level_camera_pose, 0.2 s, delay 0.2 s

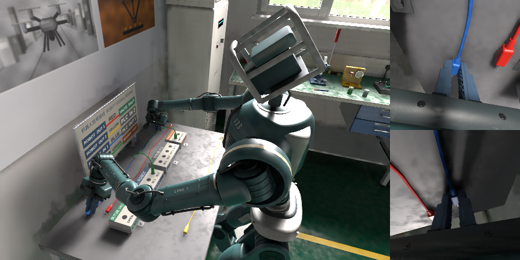R -176 807 1238, 5 89 45, -95 -9 29, 12. L -366 806 638, -27 90 -33, 88 10 -47, 12. Base. Camera 1624, 2 55 84, 100 -5 0
R456702559505589545405491529012 L408701410473590467588510453012 B500500500

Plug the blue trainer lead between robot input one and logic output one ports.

R458693559505589545405491529000 L411692409473590467588510453000
